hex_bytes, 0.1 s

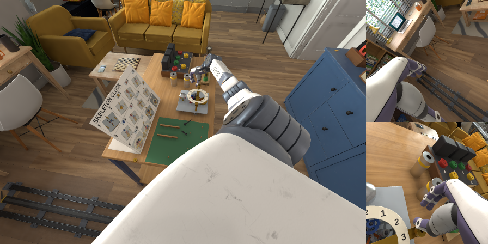R 83 629 770, -1 100 0, -64 0 77, 25, tips 22 26 125, 24 65 125, 6 65 125, -10 41 66, -22 39 60. L -477 244 114, 0 100 0, 78 0 -62, 96, tips 15 12 123, 21 -106 124, 4 -106 125, -13 -107 122, -28 -104 102. Base. Head -52 55. Camera 737, 0 82 58, 100 0 0

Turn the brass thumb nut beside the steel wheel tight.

7CB7E3802800800800D137F480D801800800800800800800800800800800800800800800800800800800000800800800800800800800800800800800800800800800800800800800800
